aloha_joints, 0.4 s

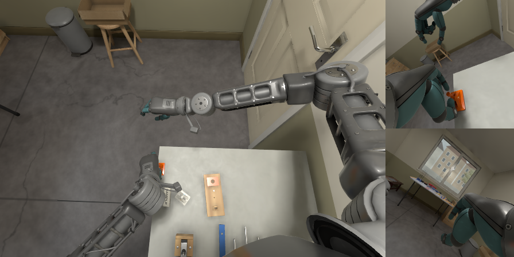R joints 64 48 -97 104 137 7 -70, 538 -32 119, 34 46 -82, 48 67 57, 24, tips 15 20 124, 15 74 125, 7 43 74, -10 40 66. L joints 23 35 -70 124 0 -79 63, 369 38 32, 1 0 -100, -98 22 -1, 12, tips 17 -28 107, 18 -66 108, 6 -44 74, -10 -41 66. Torso joints 372. Base. Camera 208 -28 730, 31 -18 -93, -50 -87 0
[0.404, 0.613, -1.220, 2.161, 0.008, -1.381, 1.108, 0.12, 0.017, -0.028, 0.107, 0.018, -0.066, 0.108, 0.006, -0.044, 0.074, -0.010, -0.041, 0.066, 1.109, 0.843, -1.688, 1.811, 2.389, 0.128, -1.215, 0.25, 0.015, 0.020, 0.124, 0.015, 0.074, 0.125, 0.007, 0.043, 0.074, -0.010, 0.040, 0.066, 0.372, 0.000, 0.000, 0.000]

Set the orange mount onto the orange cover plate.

[0.405, 0.613, -1.218, 2.163, 0.010, -1.383, 1.107, 0.04, 0.017, -0.033, 0.107, 0.018, -0.061, 0.108, 0.006, -0.044, 0.073, -0.010, -0.041, 0.066, 1.109, 0.843, -1.688, 1.811, 2.389, 0.128, -1.215, 0.25, 0.015, 0.020, 0.124, 0.015, 0.074, 0.125, 0.007, 0.043, 0.074, -0.010, 0.040, 0.066, 0.372, 0.000, 0.000, 0.000]
